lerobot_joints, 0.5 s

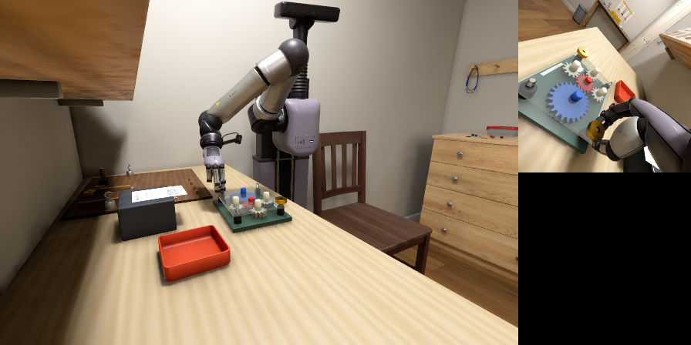R joints 129 -7 -68 138 -72 70 51, 312 -378 836, 0 0 -100, 99 -12 0, 18, tips 6 24 103, 21 56 105, 6 53 105, -8 36 47. Torso joints 644. Base. Camera 945 -478 1043, -92 32 -25, 33 95 0
{"j1.pos": 129.4, "j2.pos": -6.9, "j3.pos": -67.5, "j4.pos": 138.0, "j5.pos": -71.6, "j6.pos": 70.2, "j7.pos": 51.4, "grip.pos": 22, "thumb_x.pos": 6.3, "thumb_y.pos": 24.3, "thumb_z.pos": 103.1, "index_x.pos": 20.6, "index_y.pos": 55.9, "index_z.pos": 104.9, "middle_x.pos": 6.1, "middle_y.pos": 53.4, "middle_z.pos": 104.7, "ring_x.pos": -8.1, "ring_y.pos": 35.8, "ring_z.pos": 47.2, "t1.pos": 644.2, "forward.pos": 0.0, "left.pos": 0.0, "turn_left.pos": 0.0}

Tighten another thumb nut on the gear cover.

{"j1.pos": 130.1, "j2.pos": -7.7, "j3.pos": -68.2, "j4.pos": 138.1, "j5.pos": -73.1, "j6.pos": 70.3, "j7.pos": 52.6, "grip.pos": 31, "thumb_x.pos": 5.9, "thumb_y.pos": 20.4, "thumb_z.pos": 103.3, "index_x.pos": 21.0, "index_y.pos": 60.4, "index_z.pos": 105.1, "middle_x.pos": 6.8, "middle_y.pos": 58.0, "middle_z.pos": 105.1, "ring_x.pos": -8.1, "ring_y.pos": 35.9, "ring_z.pos": 47.1, "t1.pos": 644.2, "forward.pos": 0.0, "left.pos": 0.1, "turn_left.pos": 0.0}
